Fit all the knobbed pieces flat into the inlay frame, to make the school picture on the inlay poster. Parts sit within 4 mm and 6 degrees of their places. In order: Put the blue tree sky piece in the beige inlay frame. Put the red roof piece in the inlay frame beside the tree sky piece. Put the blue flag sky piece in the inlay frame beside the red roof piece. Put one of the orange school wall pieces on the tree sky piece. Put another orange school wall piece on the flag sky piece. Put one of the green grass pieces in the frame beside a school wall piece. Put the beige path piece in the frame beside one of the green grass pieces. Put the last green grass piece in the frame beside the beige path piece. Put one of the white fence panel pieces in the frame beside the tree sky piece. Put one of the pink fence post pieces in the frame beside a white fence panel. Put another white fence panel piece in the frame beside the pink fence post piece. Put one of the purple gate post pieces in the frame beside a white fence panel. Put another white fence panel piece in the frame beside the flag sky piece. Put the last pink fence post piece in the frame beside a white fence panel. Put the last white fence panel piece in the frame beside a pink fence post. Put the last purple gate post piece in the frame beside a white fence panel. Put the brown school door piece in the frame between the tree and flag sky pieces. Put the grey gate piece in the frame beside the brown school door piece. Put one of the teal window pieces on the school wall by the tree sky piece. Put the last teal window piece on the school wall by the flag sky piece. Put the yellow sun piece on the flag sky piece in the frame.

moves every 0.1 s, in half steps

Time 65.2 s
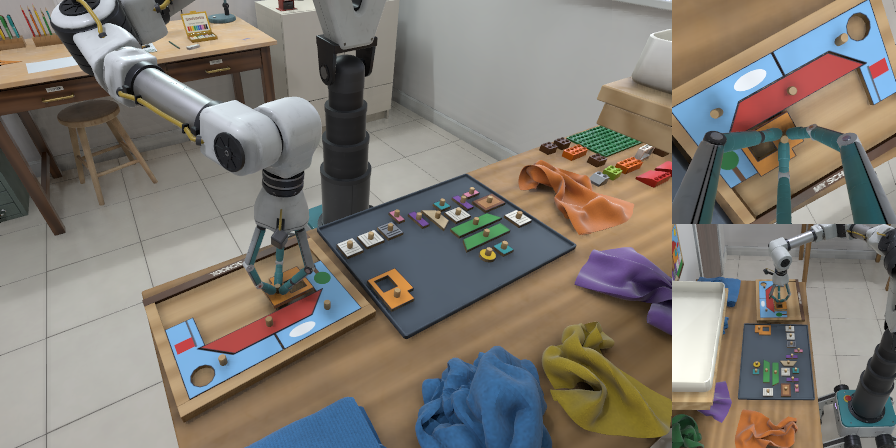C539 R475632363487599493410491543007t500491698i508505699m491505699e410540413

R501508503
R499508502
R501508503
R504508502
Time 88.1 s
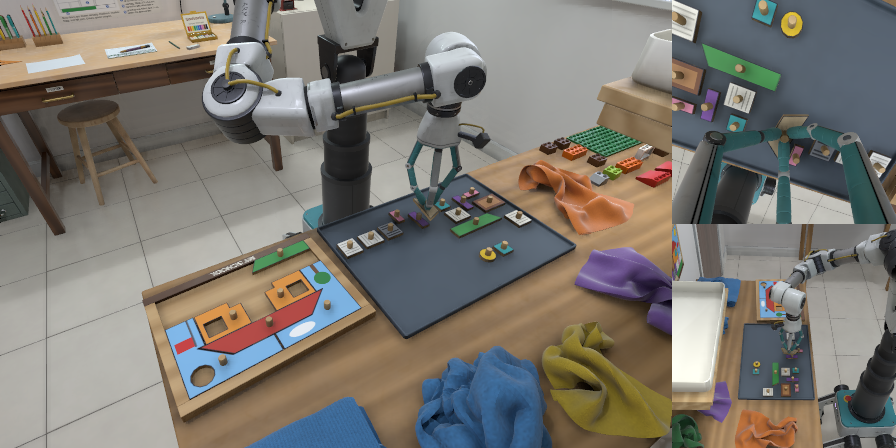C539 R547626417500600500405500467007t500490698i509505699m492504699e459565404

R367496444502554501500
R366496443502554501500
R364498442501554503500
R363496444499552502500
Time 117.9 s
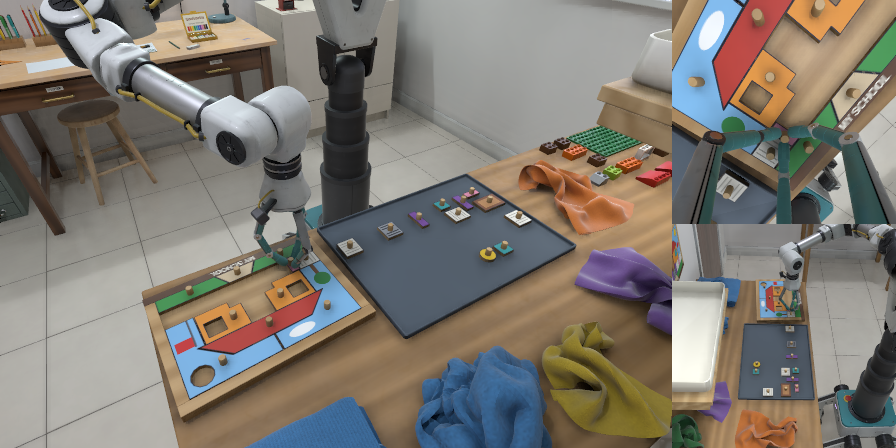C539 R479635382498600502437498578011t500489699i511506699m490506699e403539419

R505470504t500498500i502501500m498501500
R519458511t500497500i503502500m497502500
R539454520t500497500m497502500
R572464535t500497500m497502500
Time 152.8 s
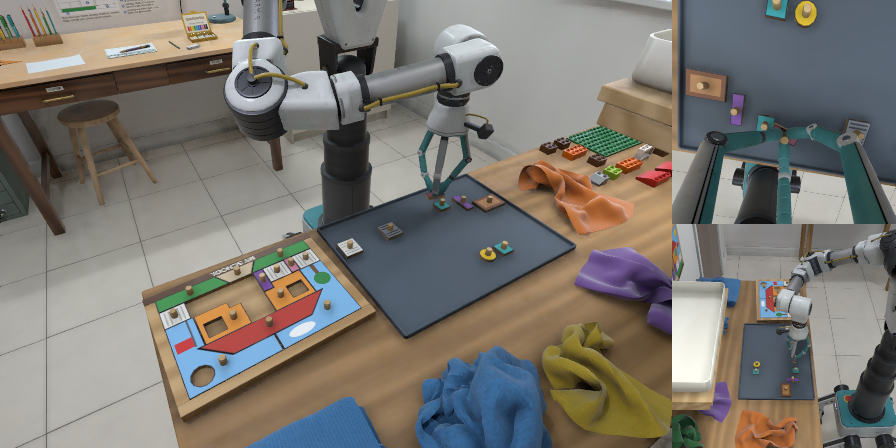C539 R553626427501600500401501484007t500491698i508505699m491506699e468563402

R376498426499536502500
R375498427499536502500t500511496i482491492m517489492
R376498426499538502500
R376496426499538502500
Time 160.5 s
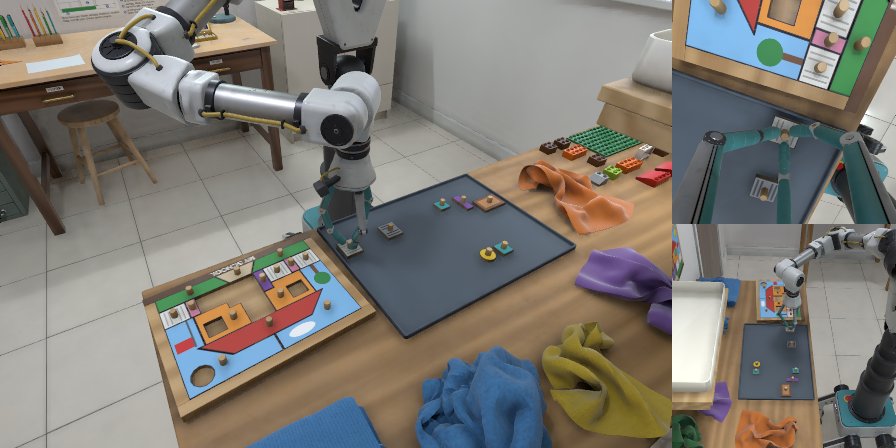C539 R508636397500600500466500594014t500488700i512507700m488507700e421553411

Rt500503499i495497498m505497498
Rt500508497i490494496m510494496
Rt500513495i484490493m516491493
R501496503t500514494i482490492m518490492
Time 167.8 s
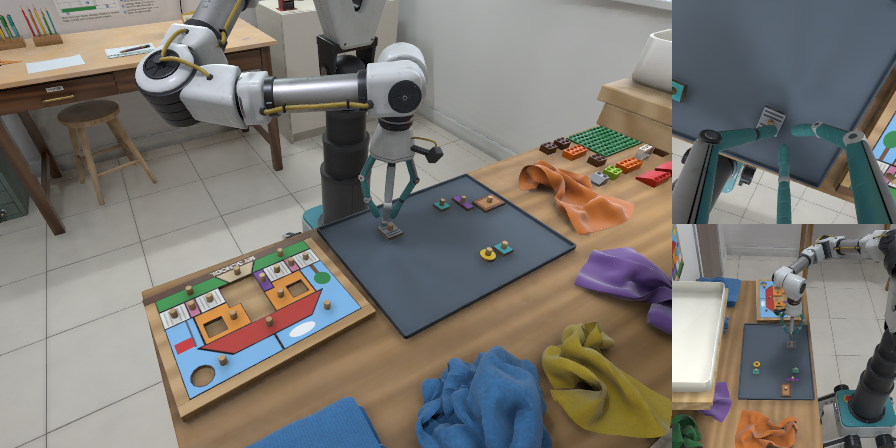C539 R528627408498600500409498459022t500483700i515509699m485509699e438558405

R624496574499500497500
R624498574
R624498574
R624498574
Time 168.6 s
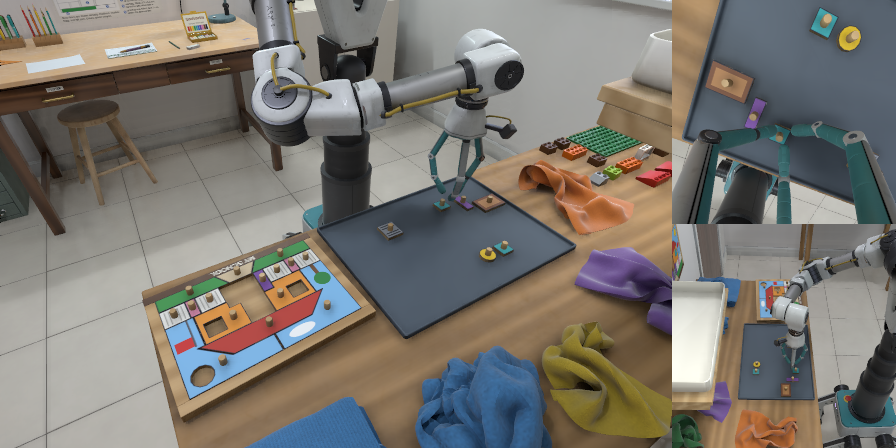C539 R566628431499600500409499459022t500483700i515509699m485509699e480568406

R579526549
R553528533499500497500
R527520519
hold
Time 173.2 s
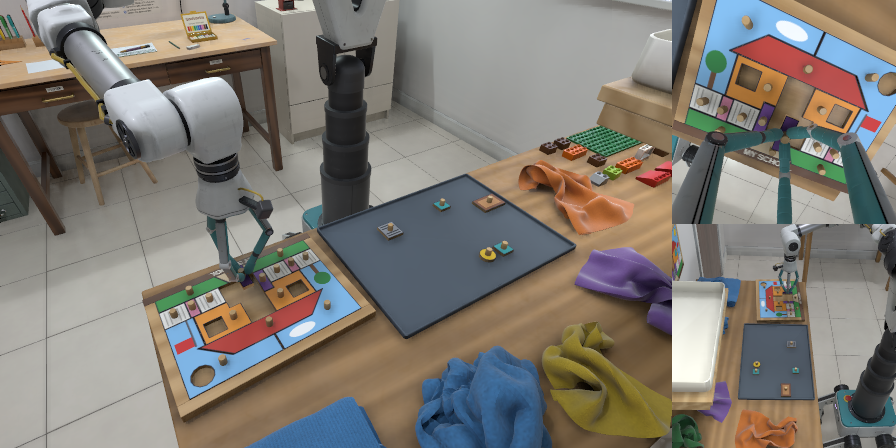C539 R458627366500600500410500456007t500492698i509505699m491506699e395525423

R466530482
R484528493
R494518499
hold
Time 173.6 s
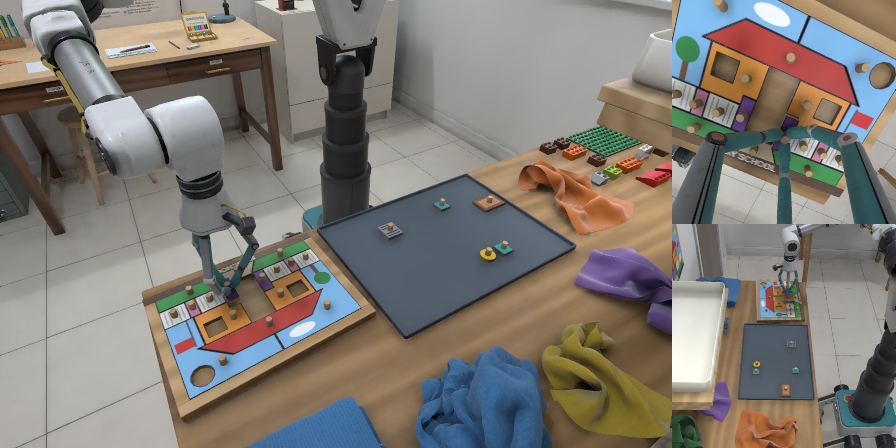C539 R453631363500600500410500456007t500492698i509505699m491506699e395525423

hold
hold
hold
Rt500511497m518489492
hold
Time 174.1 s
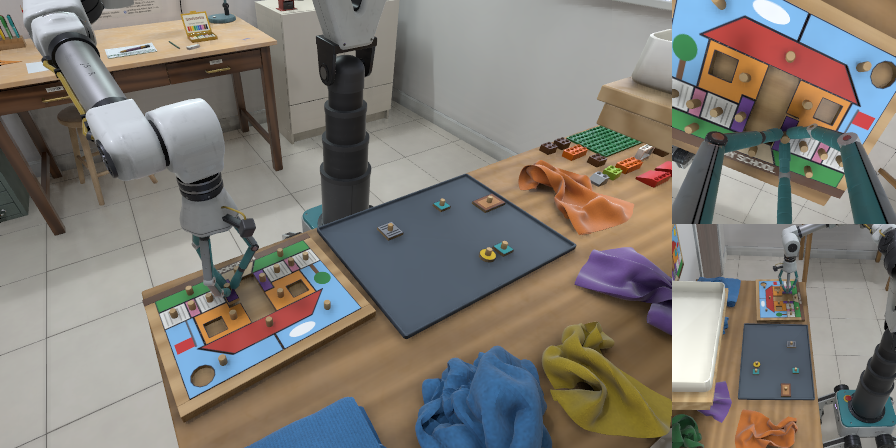C539 R453632363500600500410499456007t500492698i509505699m491506699e395525423

R504496502
hold
hold
hold
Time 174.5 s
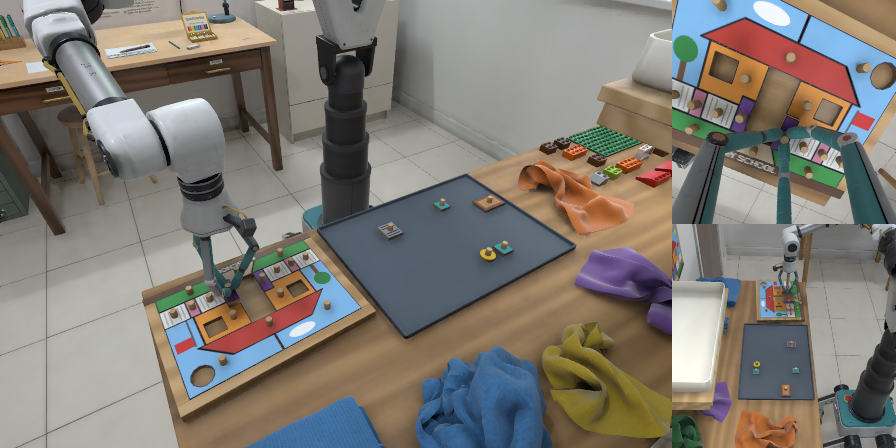C539 R454632363500600500410499456007t500492699i509505699m491505699e395526423

hold
R500498504501500498500
R499502506501498498500
R499504506
R500506504
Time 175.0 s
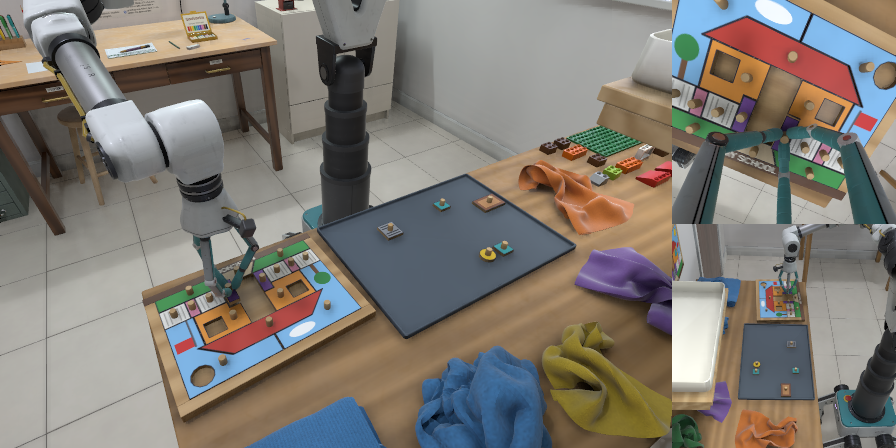C539 R453632364500600500411500455007t500492699i509505699m491505699e395526423

R501508503500498500500
R501508503
R499510502t500511496m519491492
R497508501
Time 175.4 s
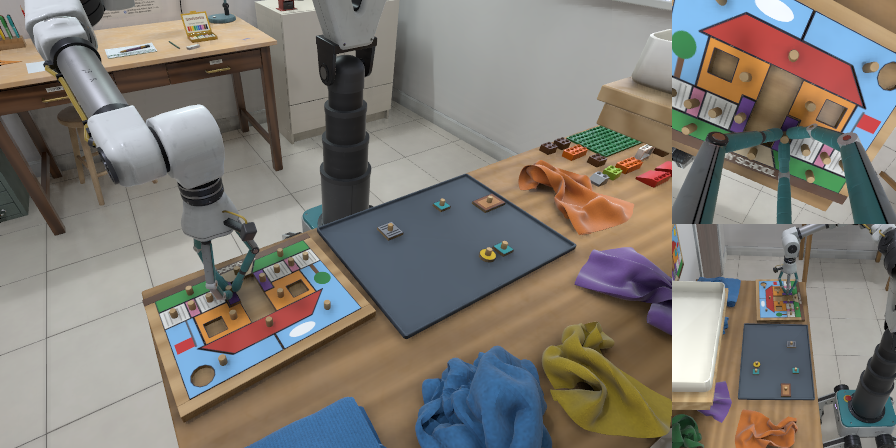C539 R453634364500600500411500454007t500492699i509505699m491506699e396526423

R497506501
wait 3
Rt500508497i486493494m514492494
R501496503t500503499i495498498m505497498
R501494503t500499500i501500500m499500500
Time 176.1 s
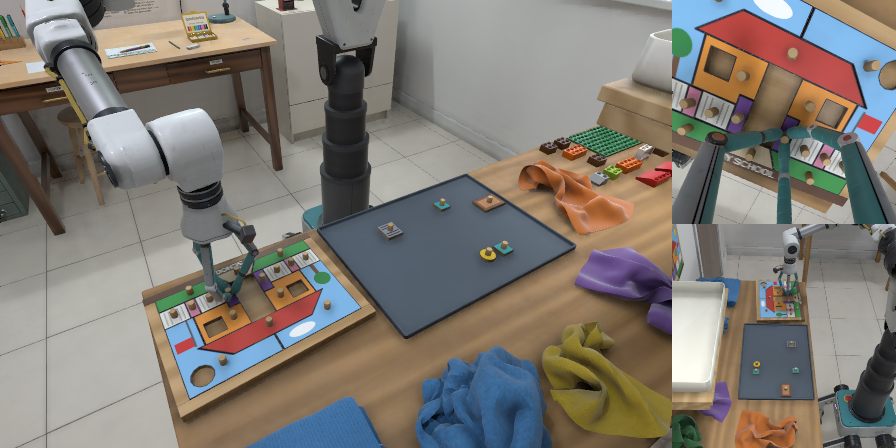C539 R453635364500600500411500454008t500491699i509506699m491506699e396527423

R501492503t500499500i501501500m499501500
R501480503t500498500i501501500m499501500
R505468504t500498500i502501500m498501500
R517456512t500494500i504502500m496502500
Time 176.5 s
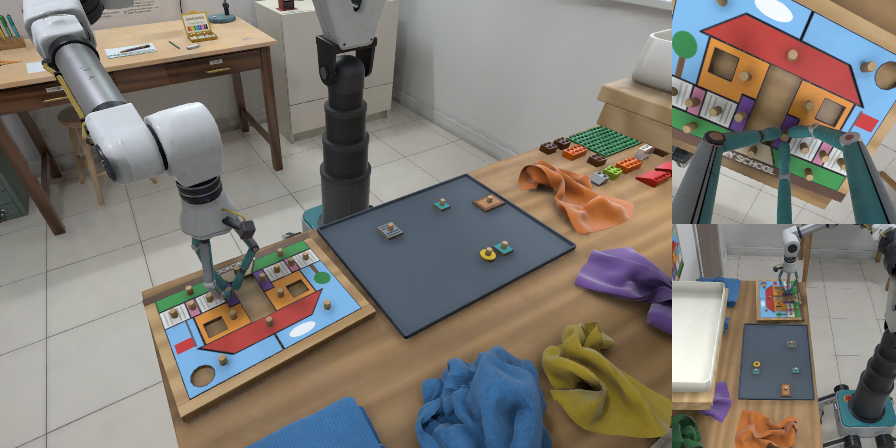C539 R453632364500600500411500454013t500488699i512507699m488507699e395526423

R537454521
R568464538t500496500
R595478552
R617488562
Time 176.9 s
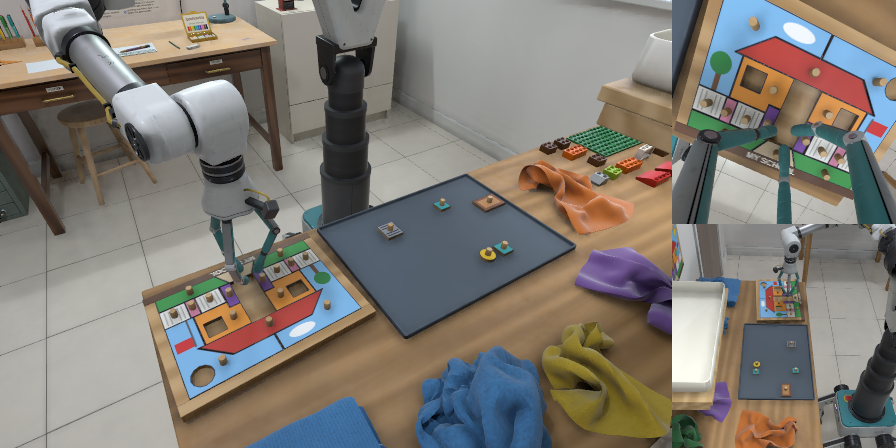C539 R464627369500600500411500454021t500483699i515508699m485509699e396526422

R628494567
R630496571t500499500
R632496571e559554459
R632496571e566554457
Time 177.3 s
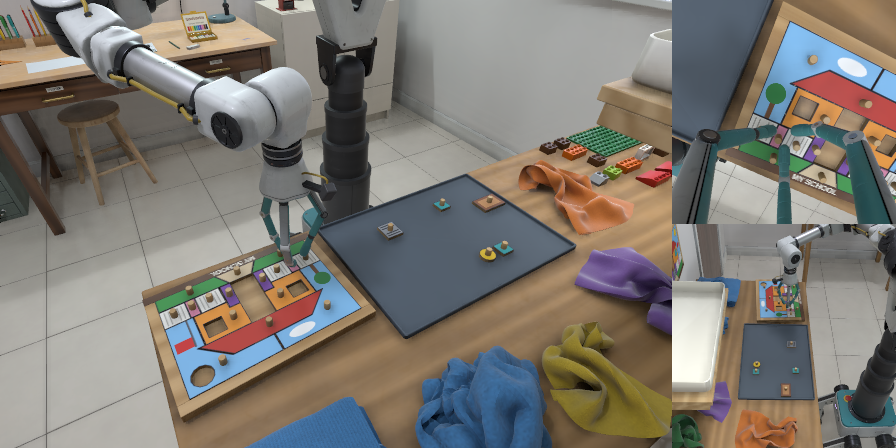C539 R484627380500600500411500454022t500482699i515508699m485509699e403534417

R632496571
R634498572
R634496572
R634496572
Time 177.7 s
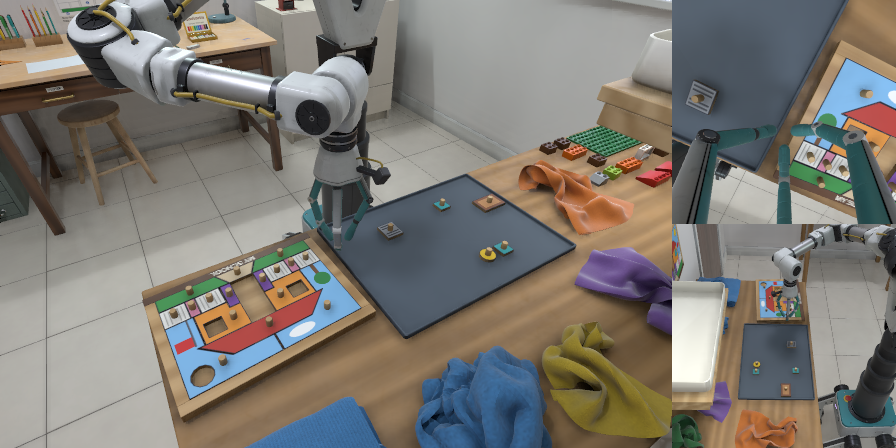C539 R505627391500600500411500454022t500482699i515508699m485509699e416544410

R632496571
R632498571
R632498571
R632498571
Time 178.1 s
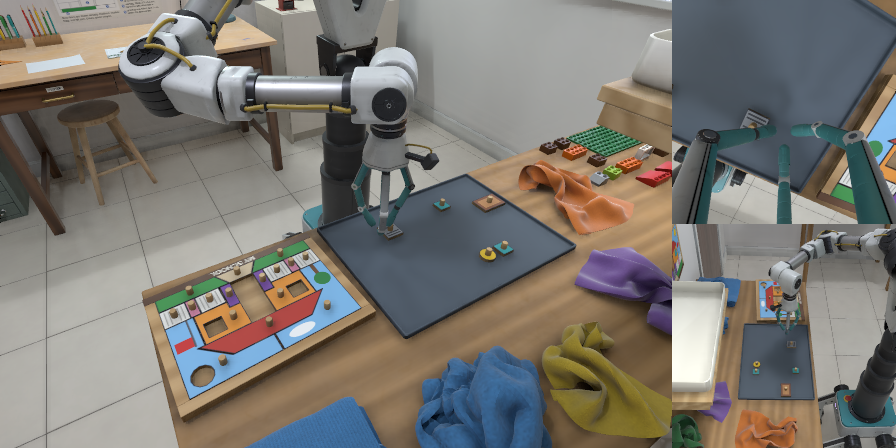C539 R525627401500600500411500454022t500482699i515508699m485509699e434553404

R631498573
R631496573
R634496572
R632498571
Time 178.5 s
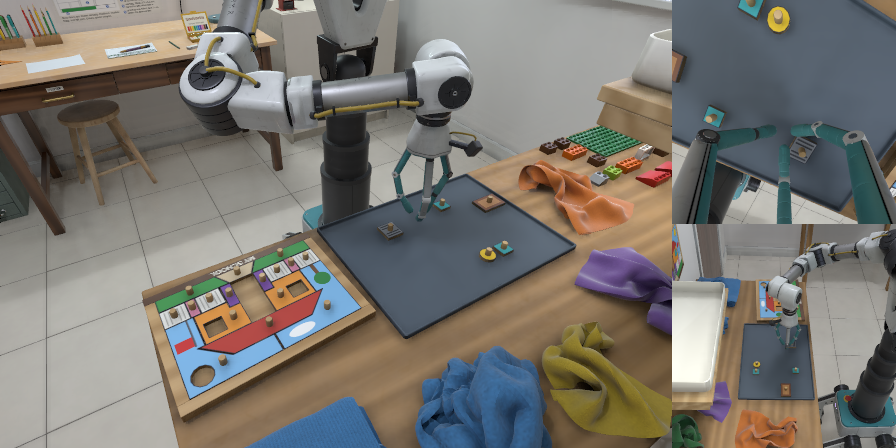C539 R546627412500600500411500454022t500482699i515508699m485509699e455561402

R632496571
R632496571
R631498573
R631498573
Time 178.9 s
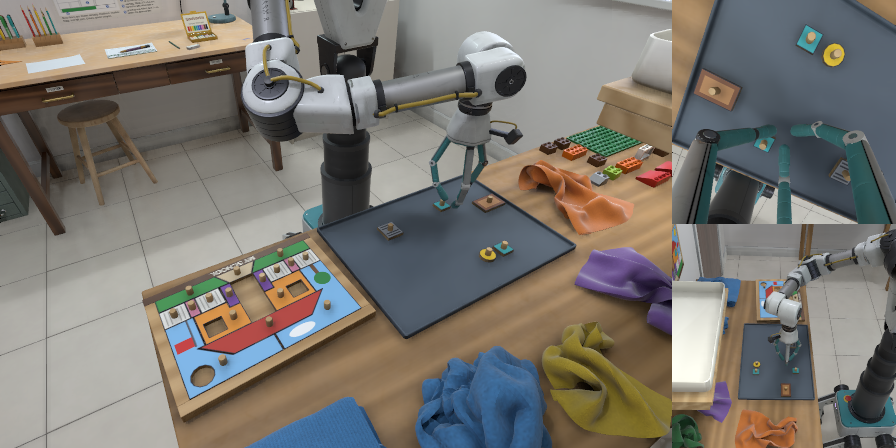C539 R566627423500600500411500454022t500482699i515508699m485509699e478564403

R631500573
R625510568
R612520562
R584528547
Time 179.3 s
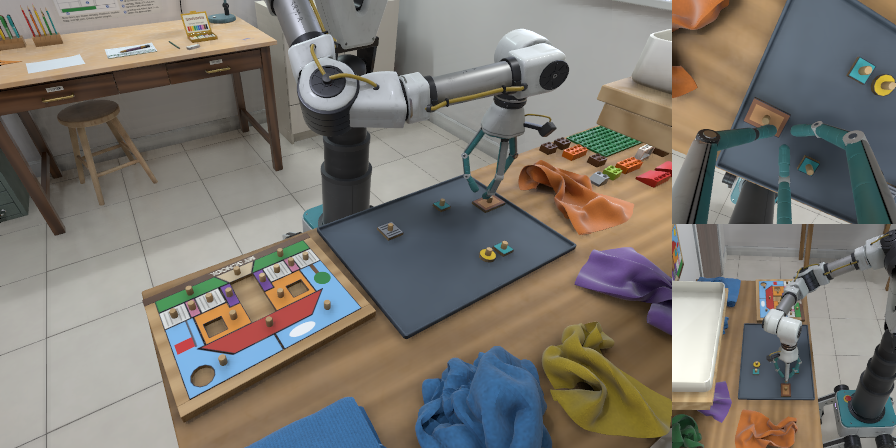C539 R585629433499600500411500454022t500482699i515508699m485509699e498565409

R556528532
R527520517
hold
hold
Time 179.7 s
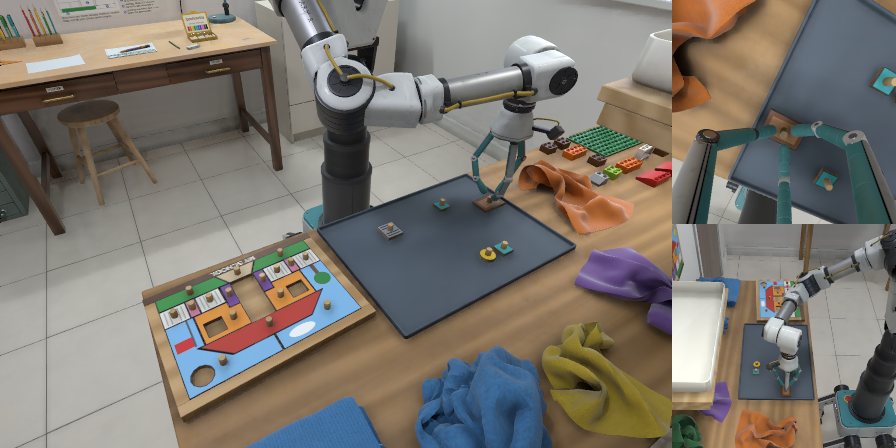C539 R590633436500600500411500454022t500482699i515508699m485509699e504566413

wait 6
R499500502
hold
hold
R501512503t500504500i497498500m503498500e499512506
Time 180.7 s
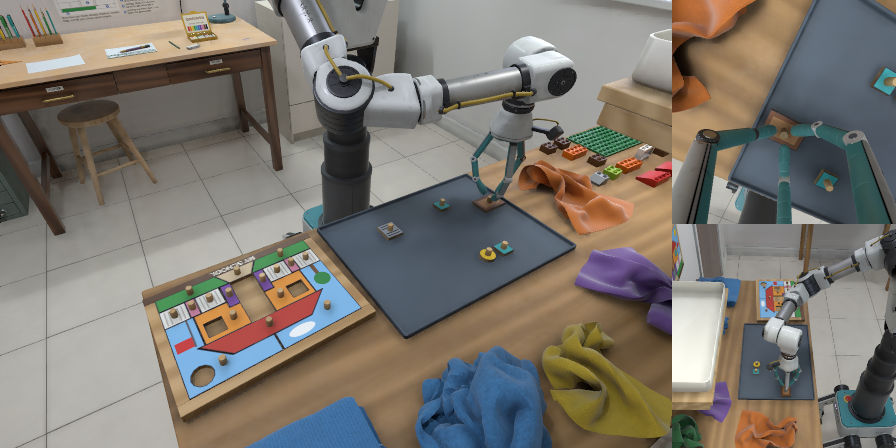C539 R590633436500600500411500454022t500482699i515508699m485509699e504567413

R501524503
R501526503t500504500i497498500m503498500
R499518502t500504500i496498500m503498500
R499510502t500504500m503498500
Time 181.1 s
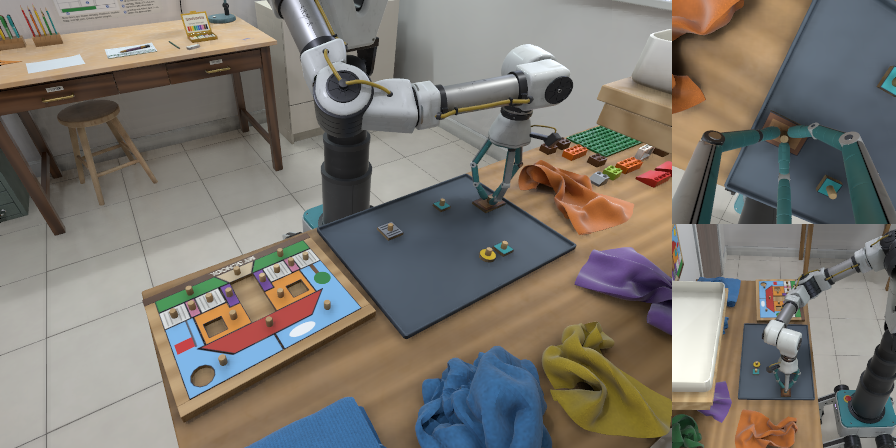C539 R590636436500600500411500454011t500488699i510506699m489506699e504569414

Rt500504500i497498500m503498500
Rt500503499i495497498m505497498
R501498503t500508497i488493495m512493495
R501490503t500513494i482490491m518489491
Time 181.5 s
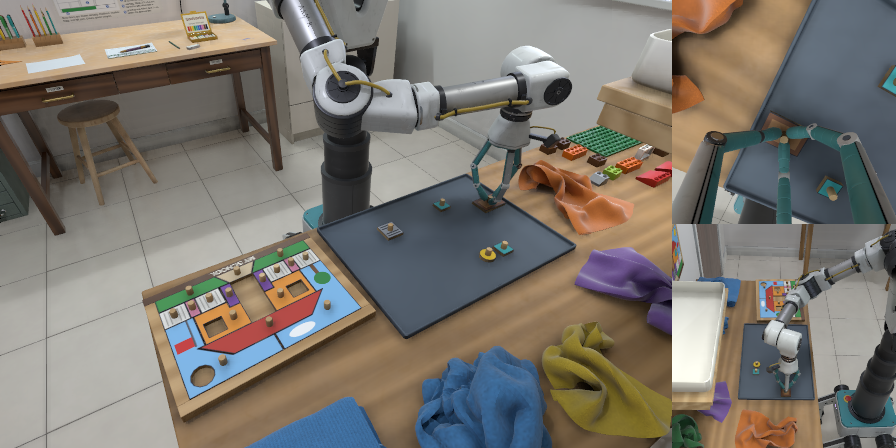C539 R590637436500600500411500454008t500490699i509505699m491506699e504569414

R501476503i483491492m517490492
R499460502
R495448498499504502500i484491493
R475444487499514502500
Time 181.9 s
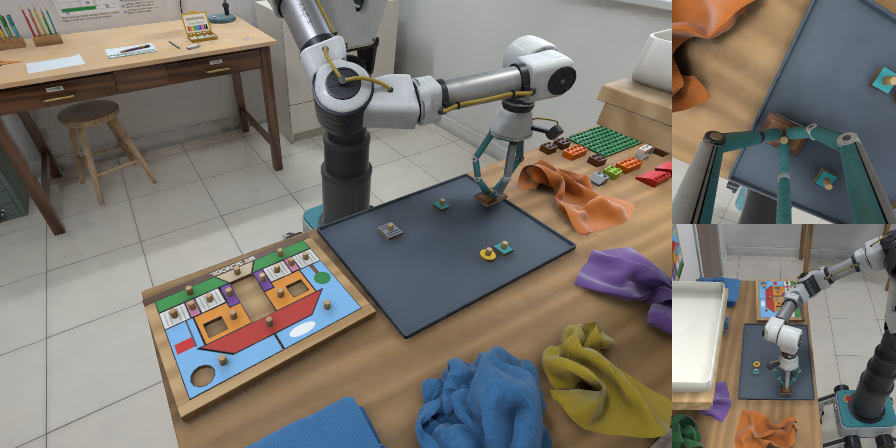C539 R590631436500600500411500455007t500491698i508504698m491505698e504567413

R453448472500524500500
R424464454500532500500
R400480439500538500500e396506468
R384490432499540502500e379508471
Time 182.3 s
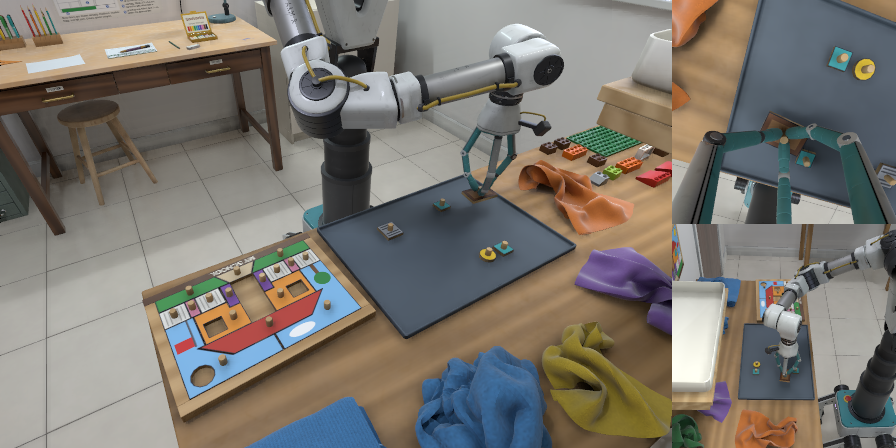C539 R578626428501600500404501471007t500491698i508504698m491505698e495566408

R378494426499540502500e370506476
R376496426499540502500
R374498425499542502500
R374498425500542500500
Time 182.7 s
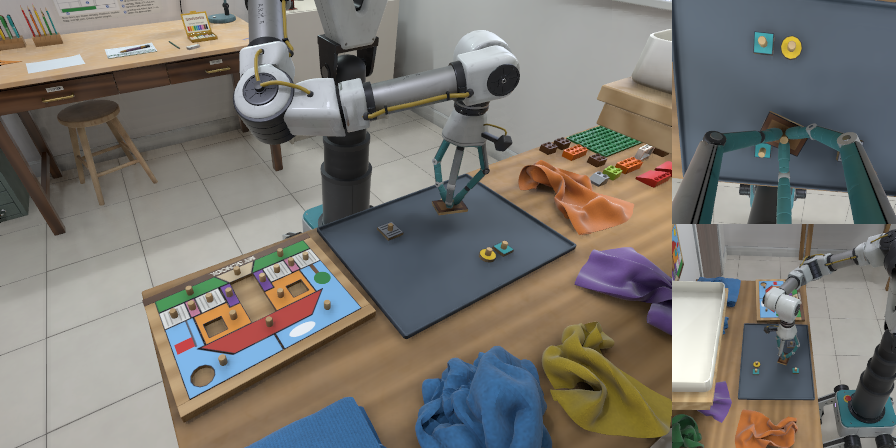C539 R559626416500600500400500493007t500491698i508504698m491505698e474566404

R374498425500542500500
R376498426502540501500
R376498426501540503500
R377498424501542503500
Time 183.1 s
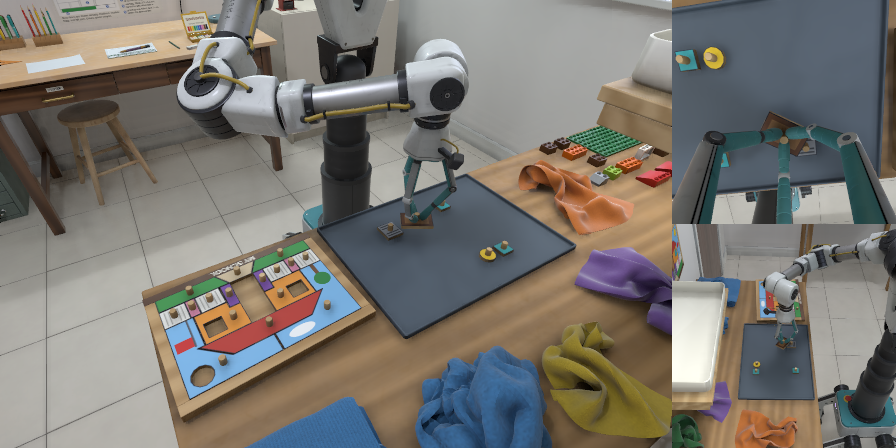C539 R539626404500600500401500515007t500491698i508504698m491505698e453563404

R376498426499542502500
R374496425499542502500
R374496425499542502500
R374496425499540502500t500511496i483492493m517490492
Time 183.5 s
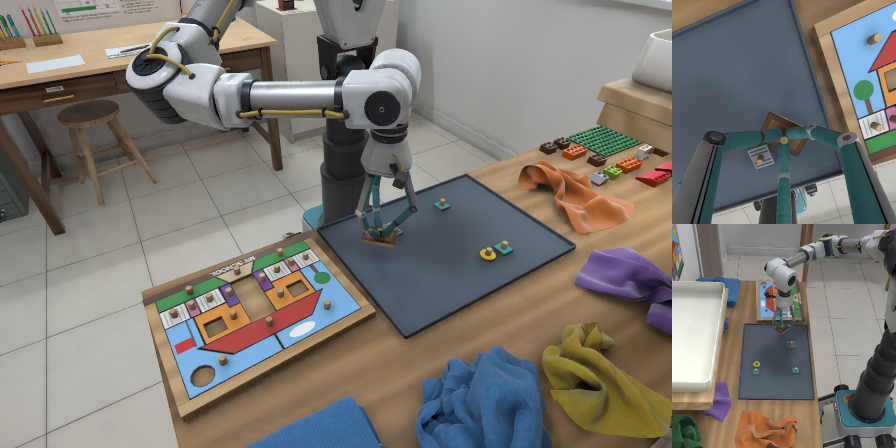C539 R520626392500600500407500537007t500491698i508504698m491505698e434558406

R375496423500540500500
R374498425500540500500
R375496423498542499500
R376496426497542501500
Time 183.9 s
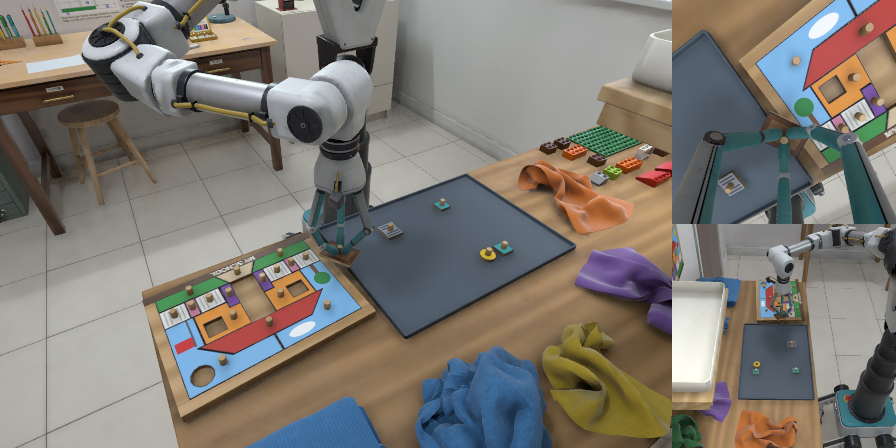C539 R500626379500600500418500557007t500491698i508505698m491505698e418550411

R375496423497542501500
R376496426499542502500
R376498426500542500500
R379498427500540500500
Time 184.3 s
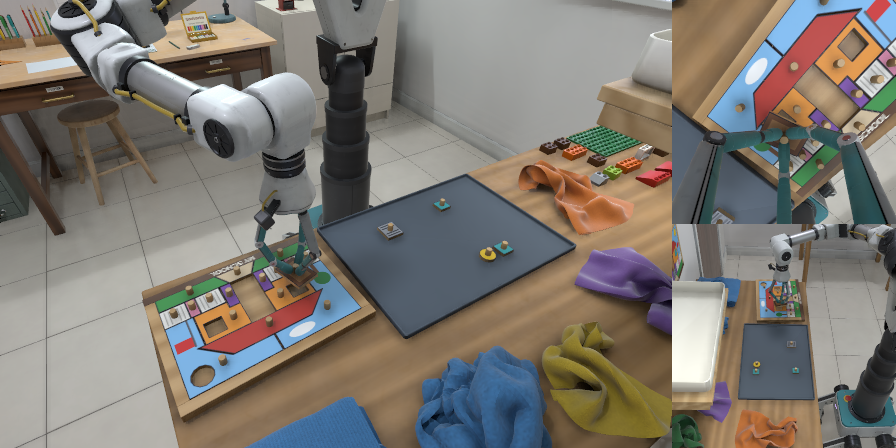C539 R480626367500600500433500574007t500491698i508505698m491505698e408542415

R389502434498540499500
R414512447497534501500
R441524466497528501500
R469530481
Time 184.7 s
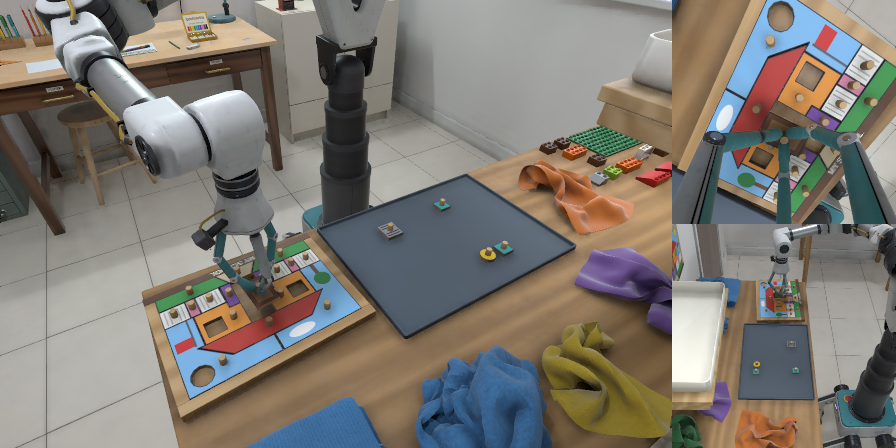C539 R467628359500600500447500585007t500491698i508505698m491505698e403537418

R485528493
R496518500
hold
R501502503
